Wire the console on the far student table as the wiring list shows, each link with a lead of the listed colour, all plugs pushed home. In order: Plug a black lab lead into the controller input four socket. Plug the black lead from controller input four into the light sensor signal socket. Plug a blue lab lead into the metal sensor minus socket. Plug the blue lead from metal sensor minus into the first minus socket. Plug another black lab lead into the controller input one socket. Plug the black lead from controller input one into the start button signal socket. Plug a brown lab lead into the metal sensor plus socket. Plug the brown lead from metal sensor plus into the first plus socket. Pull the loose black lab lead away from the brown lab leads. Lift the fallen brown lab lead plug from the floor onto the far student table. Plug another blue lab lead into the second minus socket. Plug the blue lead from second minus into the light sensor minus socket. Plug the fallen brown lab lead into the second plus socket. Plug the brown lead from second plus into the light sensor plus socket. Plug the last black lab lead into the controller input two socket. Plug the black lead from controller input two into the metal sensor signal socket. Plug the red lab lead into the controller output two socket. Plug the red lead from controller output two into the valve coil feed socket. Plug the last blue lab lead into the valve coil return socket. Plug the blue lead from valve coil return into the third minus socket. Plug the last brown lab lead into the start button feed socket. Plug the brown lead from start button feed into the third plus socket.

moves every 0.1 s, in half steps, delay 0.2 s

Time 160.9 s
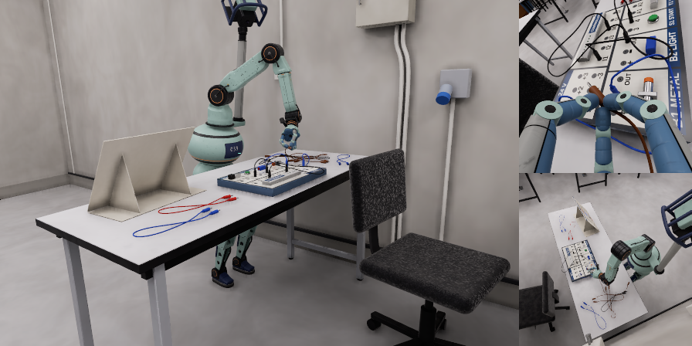C514 R535579703480550415454571553006t500482647i511500643m495499641e519467762

R506472489535546516500
R506474489541542508500
R502474488547538500500
R501478485550536495500
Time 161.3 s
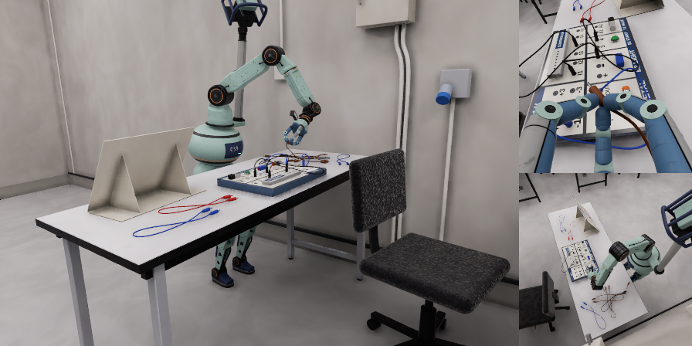C514 R536573702445556438465551578006t500482647i511500643m495499641e520470758

R500480482551530488500
R499484479553526485500
R499488477553522480500
R500496475553520476500
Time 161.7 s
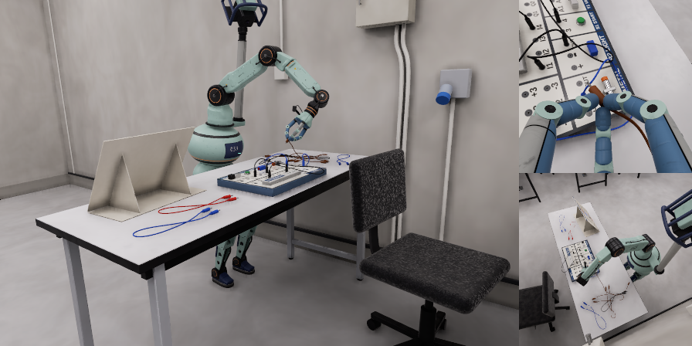C514 R536569700437574478489519598006t500482647i511500643m495499641e515470748

R499504477553516471500
R498512478552512469500
R496514482550510465500
R496518487549508462500
